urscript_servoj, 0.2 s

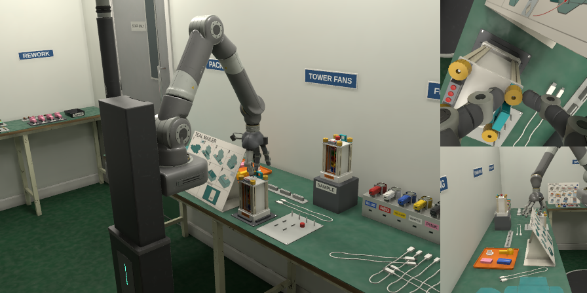R joints -12 28 -5 123 -4 34 -31, 500 56 197, 0 0 -100, 90 43 0, 21, tips 0 -24 176, 30 104 172, 0 21 178, -30 103 172. Torso joints 865. Base. Camera -709 -1259 881, 59 75 -31, 78 -63 -4
servoj([-0.2132, 0.4815, -0.0958, 2.1436, -0.0674, 0.6003, -0.5439])
rq_move(220)
set_thumb([0.000, -0.024, 0.176])
set_index([0.030, 0.104, 0.172])
set_middle([0.000, 0.021, 0.178])
set_ring([-0.030, 0.103, 0.172])
set_torso([0.865])
set_base([0.000, 0.000, 0.0000])

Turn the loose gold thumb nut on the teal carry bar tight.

servoj([-0.2135, 0.4838, -0.0978, 2.1398, -0.0637, 0.6076, -0.5370])
rq_move(229)
set_thumb([0.000, -0.022, 0.176])
set_index([0.030, 0.123, 0.158])
set_middle([0.000, 0.016, 0.177])
set_ring([-0.030, 0.123, 0.158])
set_base([0.000, 0.000, -0.0003])
